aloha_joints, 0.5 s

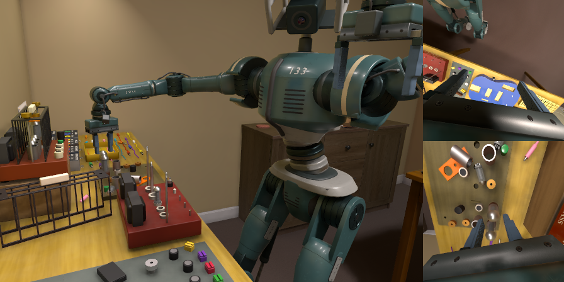R joints 78 65 -84 63 -92 84 -102, 491 -532 108, 0 0 -100, 99 17 0, 42. L joints 23 126 11 122 -41 99 -148, 252 332 408, 0 0 -100, 0 100 0, 110. Torso joints 416. Base. Camera 767 612 437, -54 -80 -25, -83 56 2
[0.401, 2.206, 0.189, 2.131, -0.724, 1.722, -2.583, 1.00, 1.365, 1.140, -1.459, 1.107, -1.610, 1.471, -1.776, 0.38, 0.416, 0.000, 0.000, 0.000]

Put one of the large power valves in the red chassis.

[0.401, 2.206, 0.189, 2.132, -0.724, 1.722, -2.583, 1.00, 1.295, 1.119, -1.468, 1.072, -1.602, 1.391, -1.791, 0.38, 0.416, 0.000, 0.000, 0.000]
